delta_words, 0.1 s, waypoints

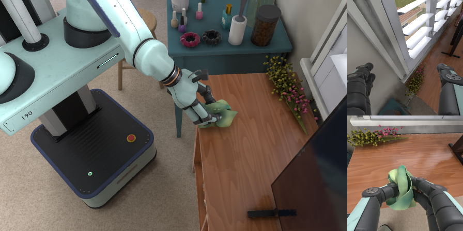R 104 658 454, 65 76 -10, -15 -1 -99, 5, tips 0 -14 177, 15 13 177, -15 13 177. L 302 329 677, 65 56 -51, -70 19 -69, 152, tips 0 92 177, 15 -91 178, -15 -91 178. Camera 1484, -2 83 56, 100 2 0

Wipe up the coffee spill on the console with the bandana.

R right 30 up 2 away 66 tipaway 1 ccw 12 close 5t500509496i500491496m500491497 L right 0
